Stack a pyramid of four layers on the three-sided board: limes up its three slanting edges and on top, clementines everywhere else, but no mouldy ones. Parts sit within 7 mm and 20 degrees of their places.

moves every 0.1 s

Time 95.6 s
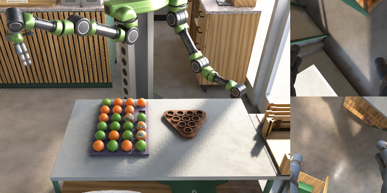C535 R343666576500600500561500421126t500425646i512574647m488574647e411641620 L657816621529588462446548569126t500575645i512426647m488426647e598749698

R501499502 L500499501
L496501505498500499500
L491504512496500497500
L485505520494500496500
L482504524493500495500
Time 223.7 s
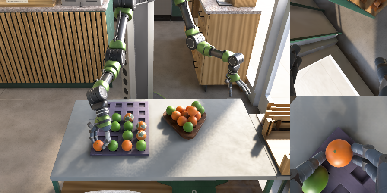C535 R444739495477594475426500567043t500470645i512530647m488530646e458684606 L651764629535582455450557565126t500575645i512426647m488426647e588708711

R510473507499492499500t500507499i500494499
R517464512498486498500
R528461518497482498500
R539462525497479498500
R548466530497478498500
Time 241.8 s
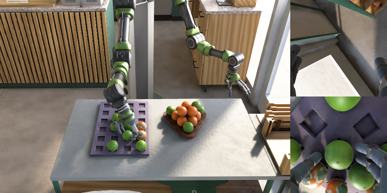C535 R477740511500600500420500560061t500461645i512538647m488538647e467687608 L651764629535582455450557565126t500575645i512426647m488426647e588708711

hold
R500499501
hold
Rt500504500i500496500m500496500
Rt500505500i500495500m500495500
Rt500505500i500495500m500495500
Rt500505500i500495500m500495500
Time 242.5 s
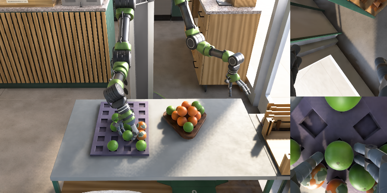C535 R477740510500600500420500560054t500464645i512535647m488535647e467687608 L651764629535582455450557565126t500575645i512426647m488426647e588708711

Rt500505500i500494500m500495500
Rt500505500i500494500m500495500
Rt500501500i500499500m500499500
Rt500504499i500497499m500497499
Rt500507498i500495498m500495498
Rm500495499
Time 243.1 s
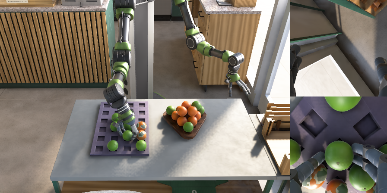C535 R477740510500600500420500560046t500468645i512531647m488531646e467687608 L651764629535582455450557565126t500575645i512426647m488426647e588708711

R500497502t500507499i500494499m500495499
R500488502500498500500
R502477502499496500500
R510464503498491501500
R520457505497487501500
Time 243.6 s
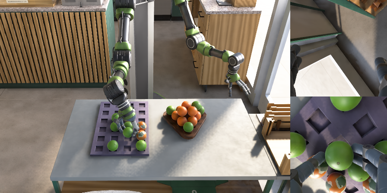C535 R479733511499600499417500555045t500469645i512530647m488531646e467687608 L651764629535582455450557565126t500575645i512426647m488426647e588708711

R536455509497484501500
R551458512496483501500
R562465515496482501500
R568472517496482501500
R570477517497482501500
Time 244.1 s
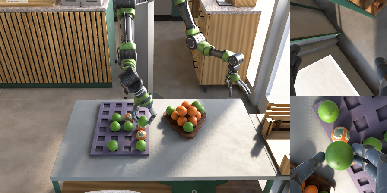C535 R497720514499600494407501537045t500469645i512530647m488531646e476687608 L651764629535582455450557565126t500575645i512426647m488426647e588708711

R572481517497482501500
R572483517497482501500
R573485518496482500500
R573487518496482500500
R573489518496483500500
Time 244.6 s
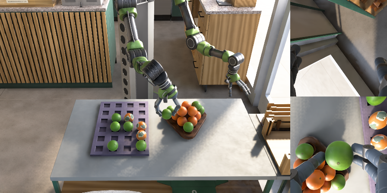C535 R529714521500599488401501510045t500469645i512530647m488531646e489686609 L651764629535582455450557565126t500575645i512426647m488426647e588709711

R570491517496483501500
R565495516496483501500
R555500513496484501500
R543503511497487500500
R527503508498491500500
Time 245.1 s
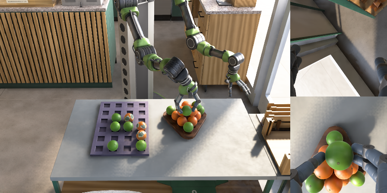C535 R552713526501599484401499489045t500469645i512530647m488531646e500682610 L652764629535582455450557565126t500575645i512426647m488426647e588709711

R514501505
hold
hold
hold
R500499501
R500501502
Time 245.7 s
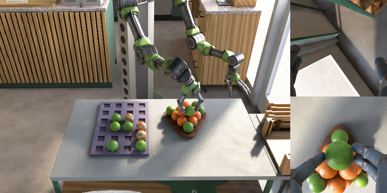C535 R554713526502599483401499486045t500469645i512530647m488531646e502681610 L651764629535582455450557565126t500575645i512426647m488426647e587709711

R500512504
R500524507
R500531508500500499500
R499531509
R500523507
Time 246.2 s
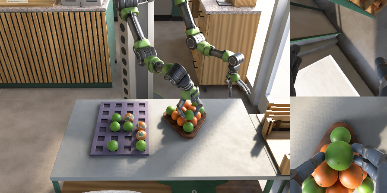C535 R554723528503599483401500486045t500469645i512530647m488531646e501685613 L651764629535582455450557565126t500575645i512426647m488426647e588709711

R499515505
R500507503
hold
hold
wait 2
R500498501t500503500i500497500m500497500
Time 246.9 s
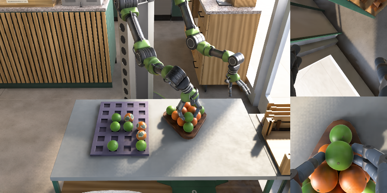C535 R554726529503599483401500486045t500469645i512530647m488531646e501687614 L651764629535582455450557565126t500575645i512426647m488426647e588709711

R499496501t500499500i500499500m500499500
R498492501t500498500i500501500m500502500
R496487500499500500500t500497500i500503500m500503500
R491478498497500499500t500497500i500504500m500504500
R485471496495500499500t500494500i500507500m500506500
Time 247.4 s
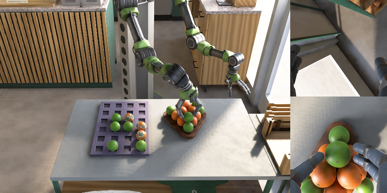C535 R553722528503598481401501486052t500465646i512534647m488534647e500687614 L652764629535582455450557565126t500575645i512426647m488426647e588709711

R473470490493500499500
R461472482492501499500
R450482475492501499500
R445491471492500499500t500499500
R442502470492500499500
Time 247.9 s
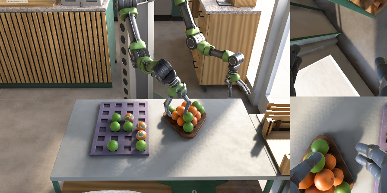C535 R536714520505596471401501486061t500461645i512538647m488538647e493688612 L651764629535582455450557565126t500575645i512426647m488426647e588709711

R442508469491500499500
R442513469491500499500
R443515469491500499500
R443516469492500499500
R443517469492500499500
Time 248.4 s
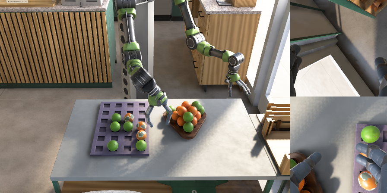C535 R513719507506592461401501486061t500460645i512538647m488538647e482689610 L651764629535582455450557565126t500575645i512426647m488426647e588709711

R446516470491501499500
R450516473491501500500
R458514478492501500500
R466512483494500500500
R478507490496500500500
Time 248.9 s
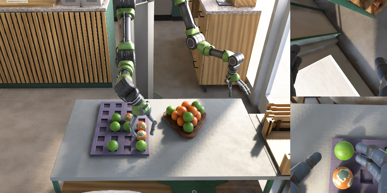C535 R496726496507587452401500487061t500460645i512538647m488538647e473687608 L651764629535582455450557565126t500575645i512426647m488426647e588708711

hold
R495500499
hold
hold
hold
R501512501
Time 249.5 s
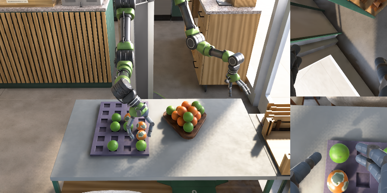C535 R494726496506587450401500487061t500460645i512538647m488538647e472686607 L651764629535582455450557565126t500575645i512426647m488426647e588708711

R502525501
R502532501
R501531501
R500523501
R500516501
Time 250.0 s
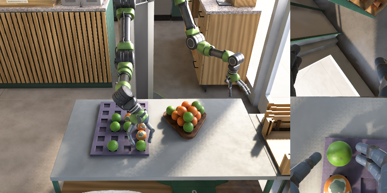C535 R494736495506587451401500487061t500460645i512538647m488538647e472687607 L651764629535582455450557565126t500575645i512426647m488426647e588708711

R500508501499500499500
hold
hold
hold
hold
hold
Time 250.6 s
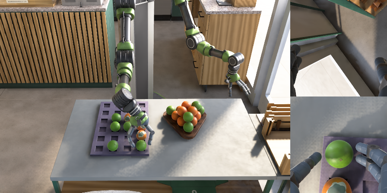C535 R494739495507586450401501487061t500460645i512538647m488538647e472687607 L651764629535582455450557565126t500575645i512426647m488426647e588708711

R500498502
R501498503
hold
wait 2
R500498501t500504500i500496500m500496500
Rt500505500i500495500m500495500
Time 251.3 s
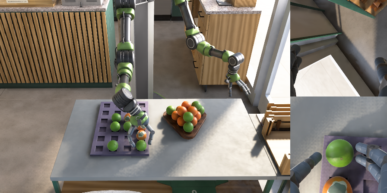C535 R494739495507586450401501487058t500462646i512537647m488537647e472687608 L651764629535582455450557565126t500575645i512426647m488426647e588708711

Rt500505500i500495500
Rt500505500i500495500m500495500
Rt500505500i500495500m500495500
Rt500505500i500494500m500495500
Rt500505500i500494500m500499500
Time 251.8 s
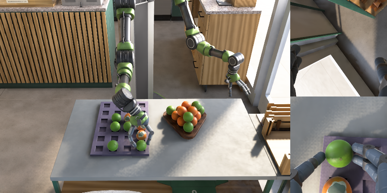C535 R494739495507586450401501487046t500468646i512531647m488531647e472687608 L651764629535582455450557565126t500575645i512426647m488426647e588708711

Rt500502499i500498499m500499499
Rt500505499i500496499m500496499
Rt500506498i500495498m500494499
R500497502
R502489504500498500500t500507499i500494499
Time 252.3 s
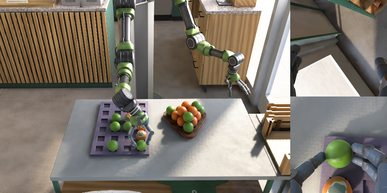C535 R494739495507586450401501487044t500469645i512530647m488530646e472687608 L651764629535582455450557565126t500575645i512426647m488426647e588708711

R504480508500497499500
R509470515499493498500t500506499
R514465523498490497500
R521462533498487496500
R528464542498486496500
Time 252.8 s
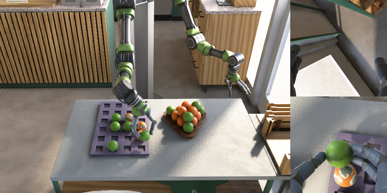C535 R499728503516585450403503475044t500470645i512530647m488530646e472691612 L651764629535582455450557565126t500575645i512426647m488426647e588708711

R532467548498486496500
R535471552498485495500
R536475554498485495500
R537478555498485495500
R538480555498485495500
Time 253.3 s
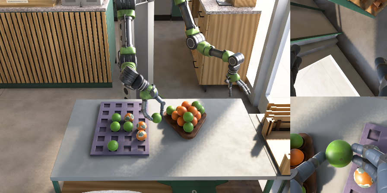C535 R514717523530582452410508457043t500470645i512530647m488530646e475701622 L651764629535582455450557565126t500575645i512426647m488426647e588708711

R538482556498485495500
R538484556498485495500
R538486556498485495500
R537490554498485495500
R534494550498486495500
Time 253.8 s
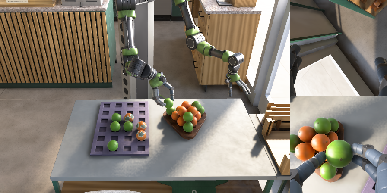C535 R529712544545578457421512439043t500470645i512530647m488530646e478708633 L651764629535582455450557565126t500575645i512426647m488426647e588708711

R529499543498487496500
R523502534498489497500
R514503522499493498500
hold
R503500506
